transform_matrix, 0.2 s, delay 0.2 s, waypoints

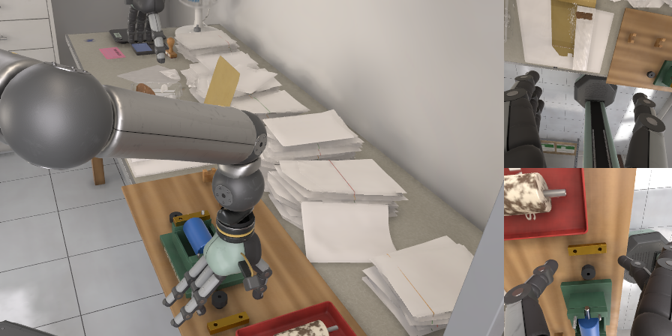R 470 -466 78, -2 0 -100, -100 7 2, 86, tips 0 -53 145, 23 101 131, 0 51 146, -23 101 131. L 544 133 320, 0 0 -100, 0 -100 0, 126, tips 0 76 145, 23 -74 147, 0 -74 147, -23 -74 147. Base. Camera 174 -1005 726, 43 73 -53, 88 -48 6
right matrix: -0.069 -0.997 -0.016 0.470 -0.998 0.069 -0.002 -0.466 0.003 0.016 -1.000 0.078; gripper: 0.086; thumb: 0.000 -0.053 0.145; index: 0.023 0.101 0.131; middle: 0.000 0.051 0.146; ring: -0.023 0.101 0.131
left matrix: 1.000 0.000 -0.002 0.544 0.000 -1.000 0.001 0.133 -0.002 -0.001 -1.000 0.320; gripper: 0.126; thumb: 0.000 0.076 0.145; index: 0.023 -0.074 0.147; middle: 0.000 -0.074 0.147; ring: -0.023 -0.074 0.147
base: 0.000 0.000 0.000

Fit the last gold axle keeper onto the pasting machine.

right matrix: -0.060 -0.998 -0.008 0.471 -0.998 0.061 -0.012 -0.466 0.012 0.008 -1.000 0.060; gripper: 0.087; index: 0.023 0.104 0.128; ring: -0.023 0.103 0.129
left matrix: 1.000 0.000 -0.001 0.543 0.000 -1.000 0.000 0.133 -0.001 0.000 -1.000 0.321
